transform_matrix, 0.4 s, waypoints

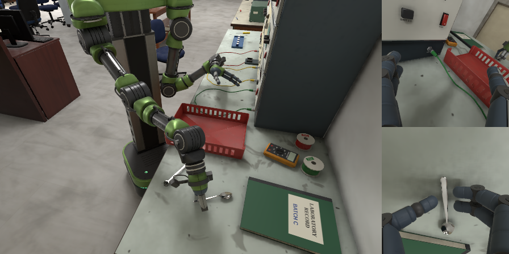R 842 -101 13, 3 12 -99, -95 32 1, 20, tips 0 -19 130, 12 18 131, -12 18 131. L 385 348 131, 98 -3 -18, 2 -96 28, 126, tips 0 75 145, 12 -74 147, -12 -74 147. Camera 1170 -328 664, -67 38 -64, 49 87 0
right matrix: -0.314 -0.949 0.032 0.842 -0.941 0.316 0.124 -0.101 -0.128 0.009 -0.992 0.013; gripper: 0.020; thumb: 0.000 -0.019 0.130; index: 0.012 0.018 0.131; middle: -0.012 0.018 0.131
left matrix: 0.177 0.025 0.984 0.385 0.278 -0.960 -0.026 0.348 0.944 0.279 -0.177 0.131; gripper: 0.126; thumb: 0.000 0.075 0.145; index: 0.012 -0.074 0.147; middle: -0.012 -0.074 0.147

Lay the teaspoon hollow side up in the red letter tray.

right matrix: -0.314 -0.949 0.033 0.843 -0.941 0.316 0.124 -0.102 -0.128 0.008 -0.992 -0.002; thumb: 0.000 -0.020 0.129; index: 0.012 0.019 0.131; middle: -0.012 0.019 0.131
left matrix: 0.177 0.025 0.984 0.385 0.278 -0.960 -0.026 0.348 0.944 0.278 -0.177 0.131
